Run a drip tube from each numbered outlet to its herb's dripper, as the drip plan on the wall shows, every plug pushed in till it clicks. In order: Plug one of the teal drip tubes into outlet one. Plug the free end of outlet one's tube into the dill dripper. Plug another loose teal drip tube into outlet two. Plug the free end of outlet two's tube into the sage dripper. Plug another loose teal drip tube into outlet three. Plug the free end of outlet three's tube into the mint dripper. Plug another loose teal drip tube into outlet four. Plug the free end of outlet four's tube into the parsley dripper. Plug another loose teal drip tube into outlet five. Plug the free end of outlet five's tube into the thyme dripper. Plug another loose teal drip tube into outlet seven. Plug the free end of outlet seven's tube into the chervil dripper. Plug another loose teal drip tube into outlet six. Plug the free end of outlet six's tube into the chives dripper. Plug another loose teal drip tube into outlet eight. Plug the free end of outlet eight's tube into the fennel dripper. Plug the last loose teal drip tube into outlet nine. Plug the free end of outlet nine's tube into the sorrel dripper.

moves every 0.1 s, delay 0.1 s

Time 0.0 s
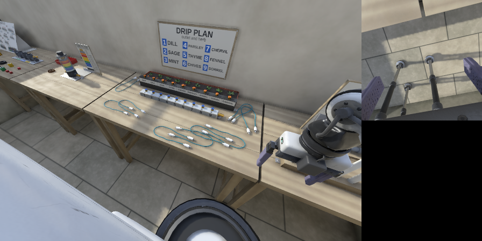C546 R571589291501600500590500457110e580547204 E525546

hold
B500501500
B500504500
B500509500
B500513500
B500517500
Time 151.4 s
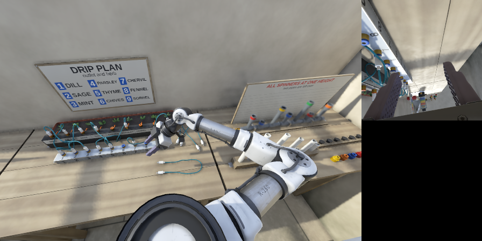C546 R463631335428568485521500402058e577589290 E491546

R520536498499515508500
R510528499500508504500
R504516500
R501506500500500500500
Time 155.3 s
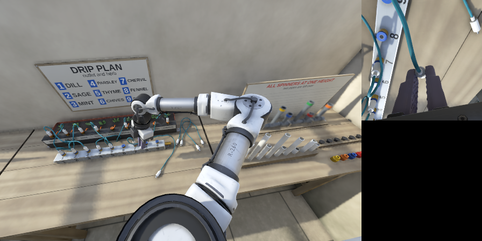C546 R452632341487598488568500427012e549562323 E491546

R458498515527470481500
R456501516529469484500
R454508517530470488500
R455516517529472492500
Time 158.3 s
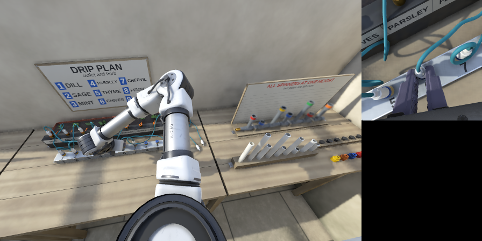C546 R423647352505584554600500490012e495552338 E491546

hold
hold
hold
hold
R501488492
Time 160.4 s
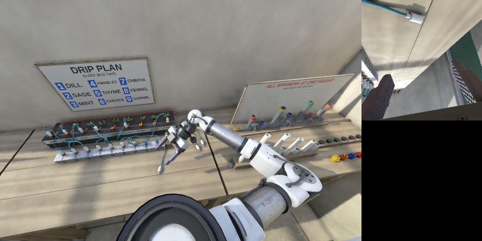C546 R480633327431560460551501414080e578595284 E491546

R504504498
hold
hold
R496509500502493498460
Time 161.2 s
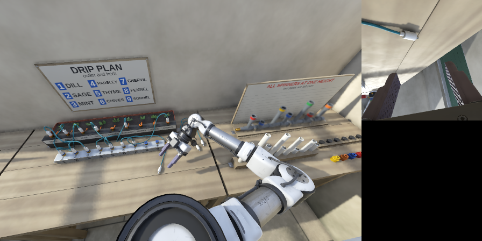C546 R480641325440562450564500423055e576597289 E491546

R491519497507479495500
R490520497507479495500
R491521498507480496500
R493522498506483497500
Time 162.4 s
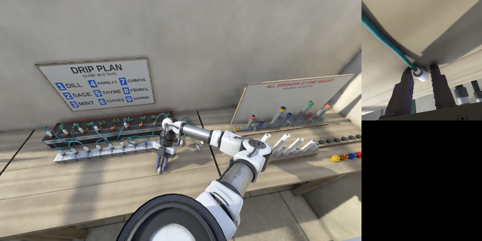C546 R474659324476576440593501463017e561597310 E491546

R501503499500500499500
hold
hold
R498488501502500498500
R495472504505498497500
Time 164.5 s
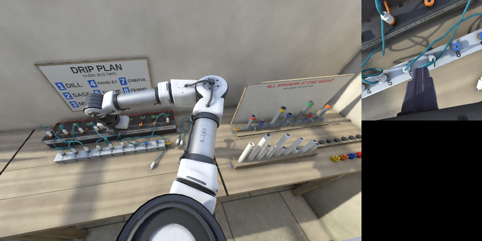C546 R434623353501596528600500497000e521555335 E491546

R518510488488514501540
R525515483481521504540
R528517480476527506540
R529517480474530509540
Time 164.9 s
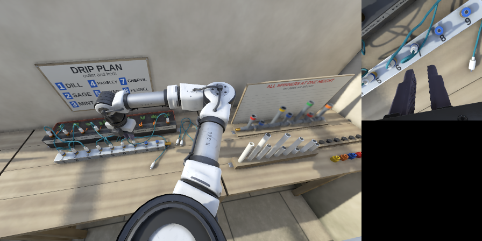C546 R442627347501600508597501474025e527559334 E491546

R527517480475530512500
R526517480477530515500
R526517481478529517500
R527520481480529519500
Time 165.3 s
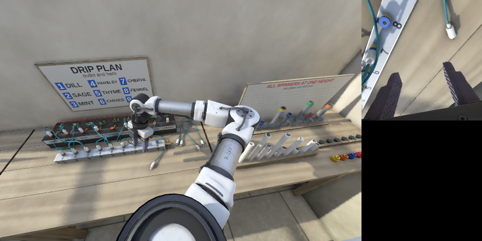C546 R453635339478595476575501434057e547575325 E491546

R528524480483529520500
R521525484488523516500
R512524491493513510500
R505517496497505505500
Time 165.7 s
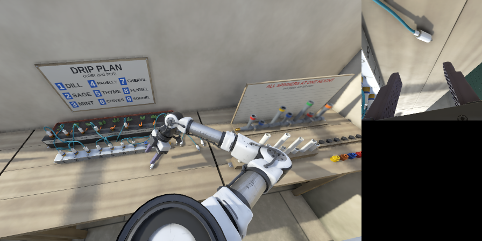C546 R463644331445578471546500411057e569595301 E491546

hold
hold
R501500500501500499500
hold
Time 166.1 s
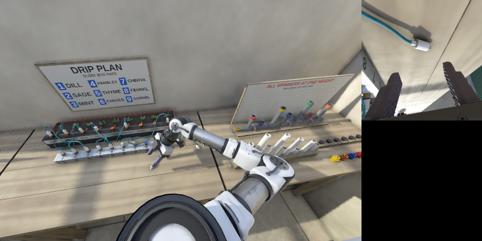C546 R464647331442576472544500410057e571600296 E491546

R500500500
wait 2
R500510498499494500477
R500520495499489500500
R499526495500488500500
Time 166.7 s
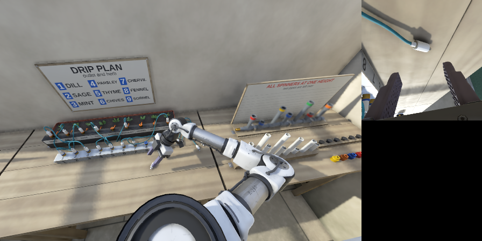C546 R464649331443577470546500411057e570600297 E491546

R499525497500490500500
R500518498
R500511499
hold
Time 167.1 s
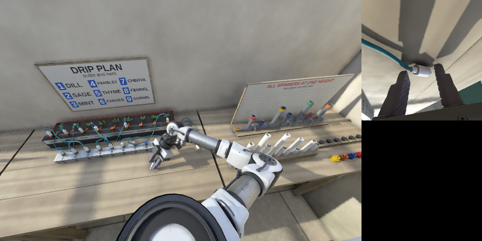C546 R463659329448576462558499419034e566604300 E491546

R500503500500500500500
R500503500500500500465
hold
hold
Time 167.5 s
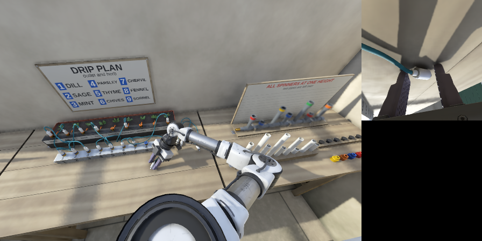C546 R463659329447576462558500419034e567605299 E491546

hold
hold
hold
hold
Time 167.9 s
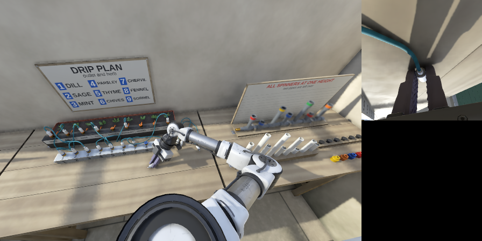C546 R463659329447576463558501419013e567605299 E491546

hold
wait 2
R499490500501498497500
R496475502503497494500
R488462509507494490500
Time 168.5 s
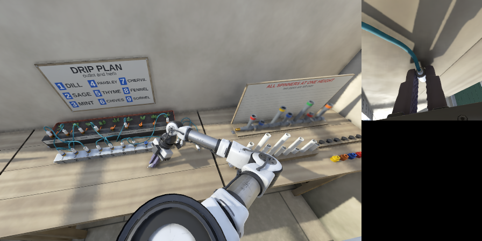C546 R463656329450578463560500420012e566603300 E491546

R481457515511490487500
R475457519515487484500
R472460521517486482500
R469463523520485482500
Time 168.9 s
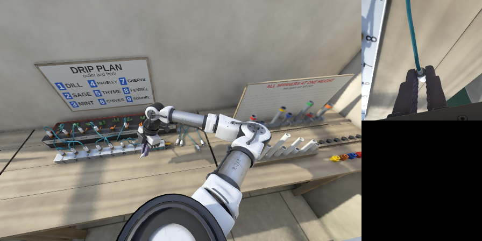C546 R455639336473592472571500430012e557585317 E491546

R463464524523484483500
R456468526526483484500
R452474530529481485500
R458488533528483486500
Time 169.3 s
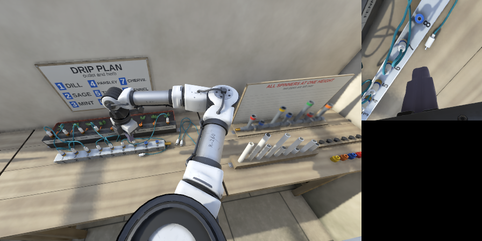C546 R439625348502600503586500448000e530562334 E491546

R475496522518490492500
R492500508
hold
R502502500500500500500
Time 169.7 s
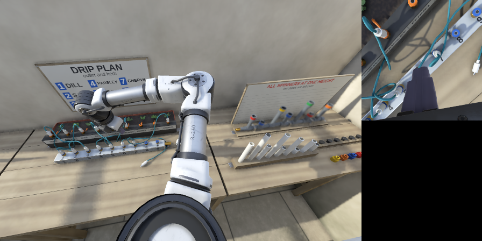C546 R430623355511596525591500460000e512552337 E491546

hold
R500501500
hold
R503502497498502501540
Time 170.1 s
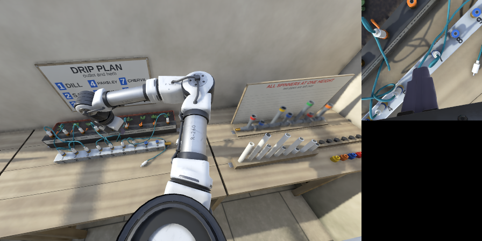C546 R430623355511596525591500460000e512553337 E491546

R510507491492508504540
R517512486486514508540
R521516482482519512540
R522517479479523515539
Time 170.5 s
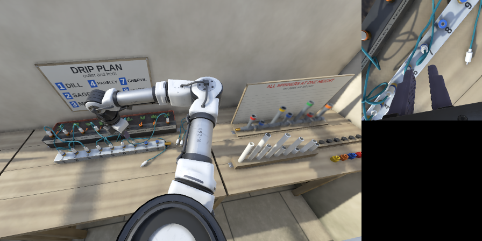C546 R435627350505599510585501447026e518556336 E491546

R520517479479524517500
R519517481480524519500
R520518481482524521500
R520519481485524522500
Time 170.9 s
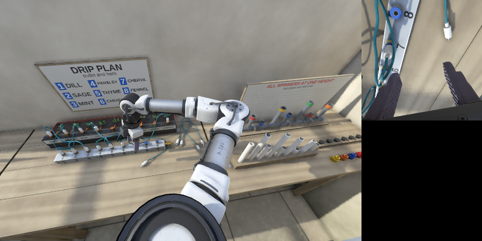C546 R444634342477596483560501420058e540572330 E491546

R521522480487524523500
R518524482490521522500
R512524488494514515500
R505519494497507507500
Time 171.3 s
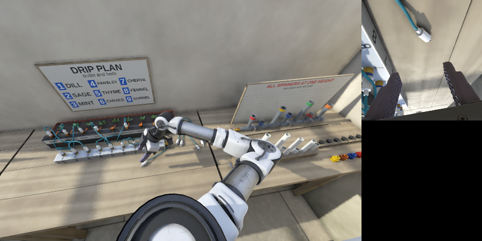C546 R452644334442579481531501405058e564595307 E491546

R502511498499503502500
hold
hold
hold
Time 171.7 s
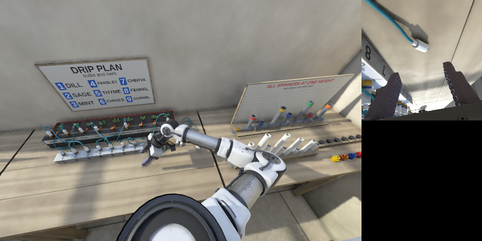C546 R453647333438577483527500404058e567601300 E491546

R499511499500501500477
R499521497499503500500
R500525497499503500500
R500524498500502500500
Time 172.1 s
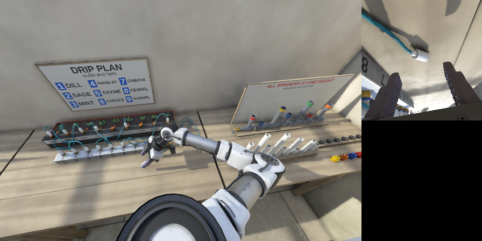C546 R452653332438576484525500403057e567603299 E491546

R500518499
R500511500
R500505500
hold
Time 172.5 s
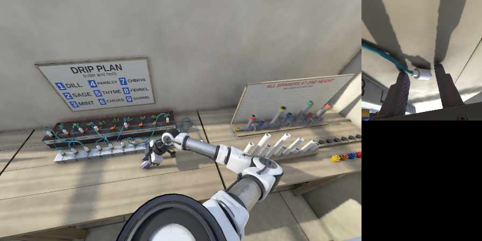C546 R452659332437576485524500403035e567606298 E491546

R500504500499500499465
hold
hold
hold
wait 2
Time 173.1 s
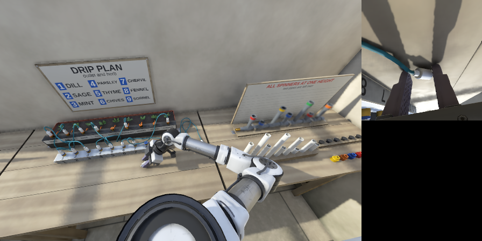C546 R452659332436576486523501403022e567606298 E491546

R500504497499500498500
hold
hold
hold
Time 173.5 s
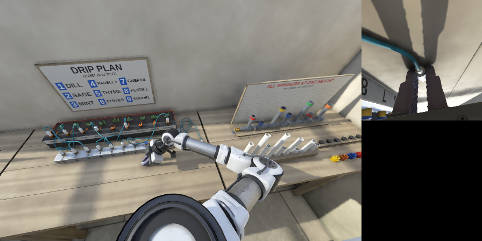C546 R452659332437576486523501403012e567606298 E491546

R498490499500497496500
R495474502501494492500e490478526
R487461510504487485500
R480456517508481479500
